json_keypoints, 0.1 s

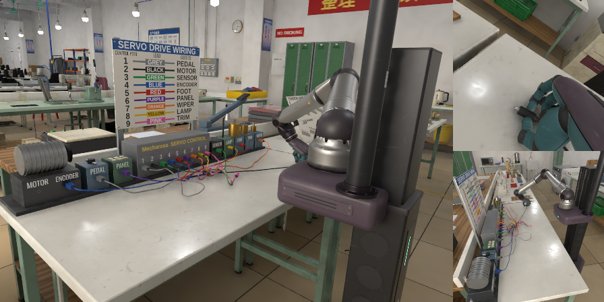R 355 -426 -4, 1 -17 -99, -100 -5 0, 3, tips 18 34 106, 19 58 108, 7 45 63, -10 43 56, -22 42 51. Base. Camera -268 855 403, 63 -74 -25, -75 -66 4
{"arm": {"points": [353.6, -405.4, 114.2, 366.1, -425.1, -4.1, 343.4, -426.3, -4.1], "thumb": [17.7, 33.5, 106.4], "index": [18.9, 57.5, 108.0], "middle": [6.5, 45.1, 62.6], "ring": [-10.1, 42.9, 55.5], "little": [-22.0, 41.9, 50.9]}, "base": [0.0, 0.0, 0.000]}

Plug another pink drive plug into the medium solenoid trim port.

{"arm": {"points": [352.3, -409.1, 112.9, 363.5, -429.3, -5.3, 343.5, -430.3, -5.3], "thumb": [18.2, 37.7, 104.2], "index": [19.4, 51.7, 105.3], "middle": [6.5, 45.1, 62.5], "ring": [-10.6, 42.4, 55.8], "little": [-21.3, 41.2, 51.3]}, "base": [-0.1, 0.0, 0.000]}
